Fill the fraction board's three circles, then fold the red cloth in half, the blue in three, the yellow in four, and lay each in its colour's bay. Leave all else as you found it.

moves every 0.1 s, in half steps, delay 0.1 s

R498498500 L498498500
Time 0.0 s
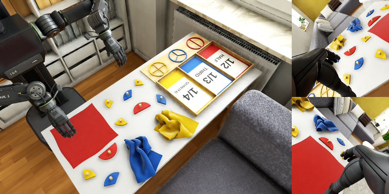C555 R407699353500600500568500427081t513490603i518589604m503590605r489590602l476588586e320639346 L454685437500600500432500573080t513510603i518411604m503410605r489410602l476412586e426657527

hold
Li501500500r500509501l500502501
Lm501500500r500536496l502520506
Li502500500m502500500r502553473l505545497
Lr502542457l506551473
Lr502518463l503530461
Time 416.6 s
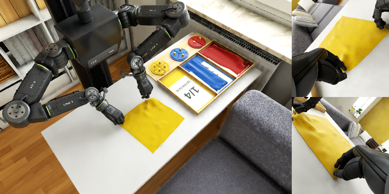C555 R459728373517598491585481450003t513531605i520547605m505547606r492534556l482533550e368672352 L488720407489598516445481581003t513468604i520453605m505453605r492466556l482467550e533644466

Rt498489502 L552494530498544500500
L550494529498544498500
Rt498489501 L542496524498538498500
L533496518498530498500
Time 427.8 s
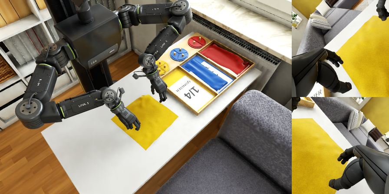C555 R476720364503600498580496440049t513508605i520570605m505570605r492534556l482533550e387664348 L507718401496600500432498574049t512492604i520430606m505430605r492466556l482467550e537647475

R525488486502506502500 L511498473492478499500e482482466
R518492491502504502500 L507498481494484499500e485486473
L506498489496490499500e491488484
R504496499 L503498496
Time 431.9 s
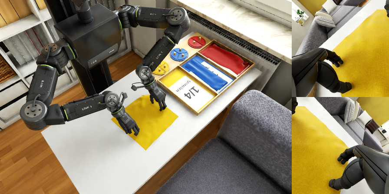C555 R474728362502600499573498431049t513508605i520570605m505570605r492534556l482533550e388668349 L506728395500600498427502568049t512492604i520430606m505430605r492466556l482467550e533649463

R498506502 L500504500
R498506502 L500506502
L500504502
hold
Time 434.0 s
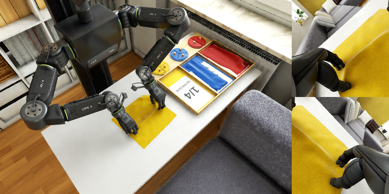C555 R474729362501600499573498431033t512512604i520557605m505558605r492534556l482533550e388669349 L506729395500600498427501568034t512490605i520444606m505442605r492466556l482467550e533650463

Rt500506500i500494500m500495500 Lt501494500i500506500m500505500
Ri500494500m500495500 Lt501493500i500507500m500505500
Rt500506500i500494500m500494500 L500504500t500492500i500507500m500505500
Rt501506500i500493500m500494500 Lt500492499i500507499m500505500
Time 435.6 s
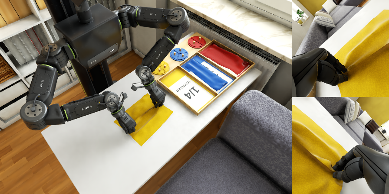C555 R474728362502600499573498431000t512527605i521538604m506539606r492534554l482533549e388669349 L506728395500600498427502568000t512473605i520461604m504460606r492466553l482467548e533650463

Ri496493497r500500498l500500498 Lm500510494r500500498l500500498
Rr500500498 L500504502r500500498l500500498
Rr500500498l500500498 Lr500500498l500500498
Rr500500498 Lr500500498
R500504500r500500498l500500498 Lr500500498l500500498
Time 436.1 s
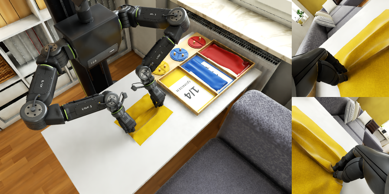C555 R474728362502600499573498431000t512528605i520537604m505539606r492534550l482533546e388668349 L506728395500600498427502568000t512473605i519461604m504461606r492466550l482467545e533650463

Rr500500498 L502502502r500499498
Rr500501498l500501498 Ll500499499
hold
L500504502r499499499
Rr499501499l500501499 Ll500499499
Lr500499499
Lr500499499
Rr500501499
hold
Rr500501500 L500502502
hold
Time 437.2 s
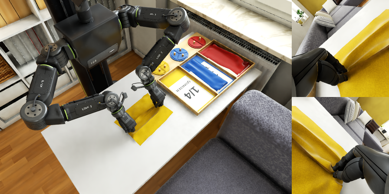C555 R474728362502600499573498431000t512528605i520537604m505539606r491536547l482535543e388668349 L506728395500600498427502568000t512473605i519461604m504461606r492464546l482465542e533650463

hold
L500504502
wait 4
R498502500 L500500502
R498500500 L500498502
R498494500 L500492502
R498488500 L500486502
R498482502 L500480502
R500476502 L500476502
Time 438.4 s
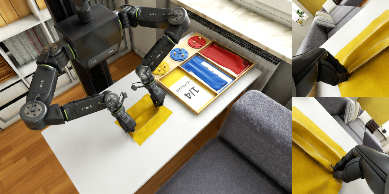C555 R474728362501600499573498431000t512528605i520537604m505539606r491536547l482535543e388668349 L506727395500600498427502569000t512473605i519462604m504460606r492464546l482465542e533649463

R500474502 L500476502
R500474502 L500474502
R500474502 L500474502
R500476502 L500474502
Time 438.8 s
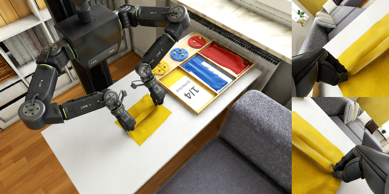C555 R474724362502600499573498431000t512528605i520537604m505539606r491536547l482535543e387667349 L506724395500600498427502568000t512473605i519462604m504461606r492464546l482465542e533647464

R500476502 L500476502
R500478500 L500478502
R500480500 L500482502
R500486502 L500486502
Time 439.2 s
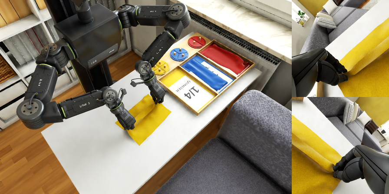C555 R474720362502600499573498431000t512528605i520537604m505539606r491536547l482535543e387665348 L506720395500600498427502568000t512473605i519462604m504461606r492464546l482465542e534645465

R500490502
hold
hold
hold
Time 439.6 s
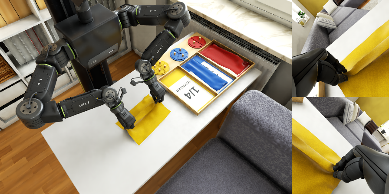C555 R474719362502600499573498431000t512528605i520536604m505539606r491536547l482535543e387664348 L506719395500600498427502568000t512473605i519462604m504461606r492464546l482465542e534644466

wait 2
R498496502 L500494502
R498490502 L500490502e498490502
R498480502e500482500 L500480502e493476503
R500470502t503521492e502470500 L500470502e489466502
R500462502e502458500 L500462502e485454503
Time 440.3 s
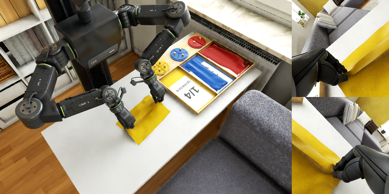C555 R474718362502600499573498431000t512528605i520536604m505539606r491536547l482535543e387664348 L506718395500600498427502568000t512473605i519462604m504461606r492464546l482465542e533643466

R500458502e504450503 L500458502e486456508
R500456502e501448504 L500456502e488462510
R500454502e497454504 L500454502
R500452500e501462506 L500452502
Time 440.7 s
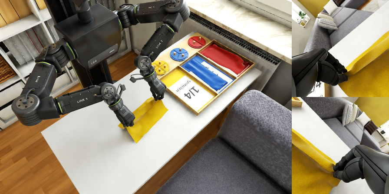C555 R474713362502600499573498431000t512528605i520536604m505539606r491536547l482535543e387657349 L506713395500600498427502568000t512473605i519462604m504461606r492464546l482465542e531637467

R500454500e499462506 L500454502
R500454500e499456508 L500454502
R500452502e499458508 L500454502
R498452502e497464508 L500454502
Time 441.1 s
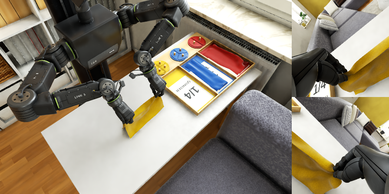C555 R474706362502600499573498431000t512528605i520536604m505539606r491536547l482535543e386651350 L506706395500600498427502568000t512473605i519462604m504461606r492464546l482465542e530633470

R498454502e497464508 L500454502e489468514
R498456502e496464509 L500456502e484462511
R500458502e498464510 L500458502e482460511
R500466502e499472508 L500466502e486470510
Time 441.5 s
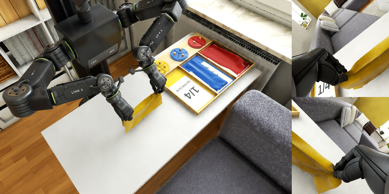C555 R474699362502600499573498431000t512528605i520536604m505539606r491536547l482535543e385645351 L506698395500600498427502568000t512473605i519462604m504461606r492464546l482465542e529628472

R500474502 L500474502
hold
hold
hold
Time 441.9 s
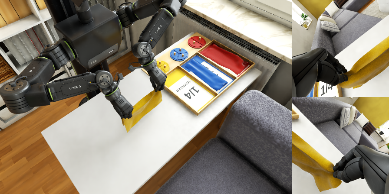C555 R474694362501600499573498431000t512528605i520536604m505539606r491536547l482535543e385641352 L506694395500600498427502568000t512473605i519462604m504461606r492464546l482465542e527624473

hold
hold
hold
R498502502 L497502504
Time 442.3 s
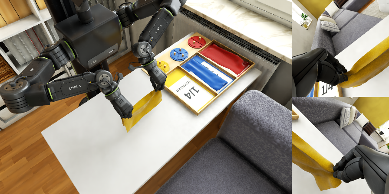C555 R474694362501600499573498431000t512528605i520536604m505539606r491536547l482535543e385641352 L506694395500600498427502568000t512473605i519462604m504461606r492464546l482465542e527624473

R497508504 L497508504
R495520505502500502500 L495520507
R492528509 L492530509502500502500
R492536511 L490538510
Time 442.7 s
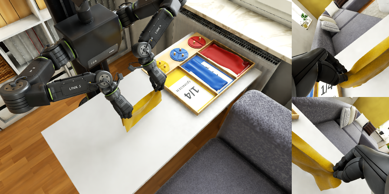C555 R473695362501600499573498431000t512528605i520536604m505539606r491536547l482535543e385641352 L506695396500600498427502568000t512473605i519462604m504461606r492464546l482465542e527624473

R492540511502500502500 L492540511
R495540505504500503500 L495540505504500503500
R500536500503500505500 L500536502503500505500
R507532493505500507500 L507532493505500507500
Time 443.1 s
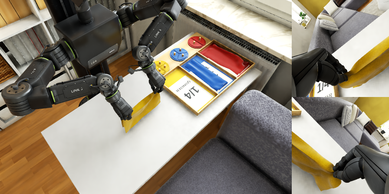C555 R472701363500600500573500431000t512528605i520536604m505539606r491536547l482535543e385644351 L505701397499600499427500568000t512473605i519462604m504461606r492464546l482465542e528627471

R515528486507500507500 L515528486507500507500
R517526483509500508500 L519526483509500508500e502516486
R520524479509500508500 L522524480508500510500
R520522479508500510500 L522522480508500510500
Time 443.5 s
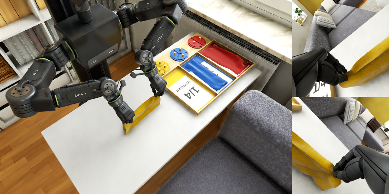C555 R474706362496600503573505431000t512528605i520536604m505539606r491536547l482535543e388646351 L506706395495600502427495568000t512473605i519462604m504461606r492464546l482465542e529630469

R522522480508500510500e529504499 L522522480506500509500
R524522480508500510500e533504500 L524522480506500509500
R524520480509500508500e534502502 L524522480508500510500
R522522480508500510500e534504502 L522520478508500510500
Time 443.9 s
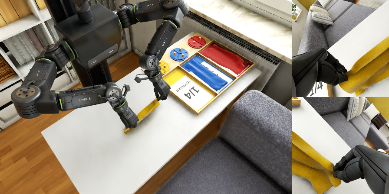C555 R477709358491599508572512432000t512528605i520536604m505539606r491536547l482535543e392647350 L509709392490599507428488568000t512473605i519462604m504461606r492464546l482465542e530633467

R522522480509500508500e530508501 L522522480508500510500
R522522478506500509500e532510502 L522520478508500510500
R522520478506500509500 L522522480508500510500
R522522480508500510500 L522522480509500508500
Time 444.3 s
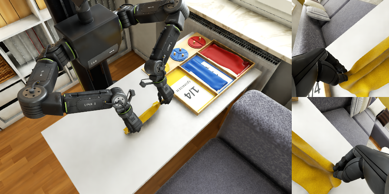C555 R480712356487598513572518433000t512528605i520536604m505539606r491536547l482535543e397648351 L512712389486598511428482567000t512473605i519462604m504461606r492464546l482465542e530637465

R522522480509500508500 L522522480507500507500
R522522480509500508500 L522524480507500507500
R520524479509500508500 L522524480506500509500
R522524480508500510500 L522524480508500510500
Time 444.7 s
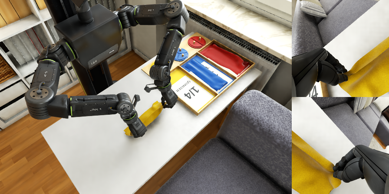C555 R484717352481597518570526434000t512528605i520536604m505539606r491536547l482535543e402650351 L516716385481597516429475566000t512473605i519462604m504461606r492464546l482465542e530641462

R520524479508500510500 L520524479508500510500
R520522479506500509500 L520524481508500510500e493526472
R520522481507500507500 L520522481507500507500
R519522483507500507500 L519522483507500507500
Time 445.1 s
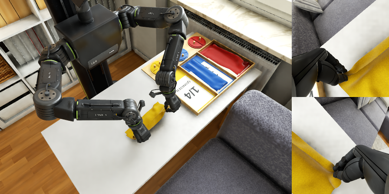C555 R487720348476595522569533435000t512528605i520537604m505539606r491536547l482535543e407653351 L519720382476595521431468565000t512473605i519462604m504461606r492464546l482465542e530645459

R517520483507500507500 L519520483507500507500
R517520485505500507500 L519520483507500507500
R517518485505500507500 L517518485505500507500
R514514488 L512514488503500505500
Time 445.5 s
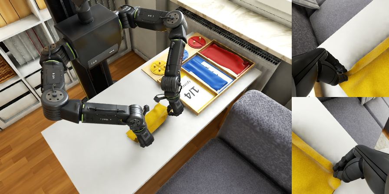C555 R490724346472593526567538437000t512528605i520537604m505539606r491536547l482535543e412656352 L522723379472593525432462563000t512473605i519462604m504461606r492464546l482465542e529649455

R510510490504500503500 L510510492504500503500
hold
hold
hold
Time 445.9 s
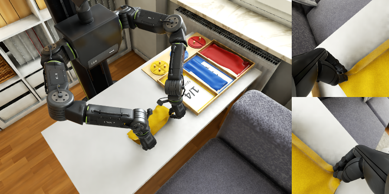C555 R492726344470591528567541438000t512528605i520537604m505539606r491536547l482535543e415658353 L524726377469591527433459563000t512473605i519462604m504461606r492464546l482465542e528652453

hold
hold
Rt502518493i497497498m499493495 Lt502481493i498506497m500507495r500500501l500500501
Rt501506497i500507501m501506498r500498502l500500501 L500498500t502493497i501494501m501495499r500501503
R500498500t501492499i501520502m500517500r500497505l500499504 Lt501506499i502480502m501483500r500502507l501502504
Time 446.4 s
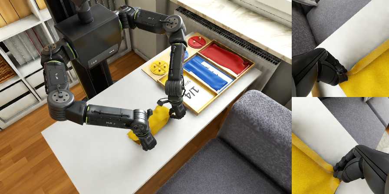C555 R492726344470591528567541438000t512529605i519537604m506539606r491536547l482535543e415658353 L524726377469591527433459563000t512473605i519462604m505460605r492464547l482465543e528652453

Rt501487500i502524502m499522500r500498507l501498504 Lt500512500i501479501m500482500r500501505l501502506
Rt500486501i500520499m499518500r500500506l500499503 Lt500514501m500483500
R500498502r500501503 Lt500508500i499491499r500500502
Rr500500502l500500501 Ll500500502
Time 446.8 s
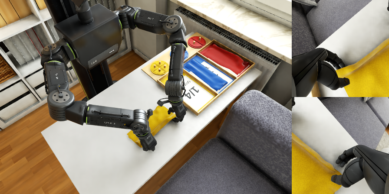C555 R492726343470591528567541438032t512517604i520561605m505561605r492534554l482534547e416658353 L524726377470591527433459563030t513483605i520440606m505440605r492466553l482467549e528652453

Rr500500501l500500501 Lr500500502
Rl500500501 Li500499500
Rl500500501 Lr500500501
Rl501499502 L500498502
hold
R500496500 L502498500
hold
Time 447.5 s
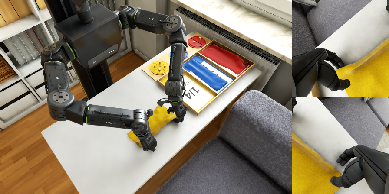C555 R492726344470591528567541438036t512515604i520563605m505563605r492534556l482533550e416658353 L524726377470591527433459563035t513485604i520437605m505437605r492466555l482467550e528652453

R502496500 L502496500
L500496500
R502496500 L500496500
hold
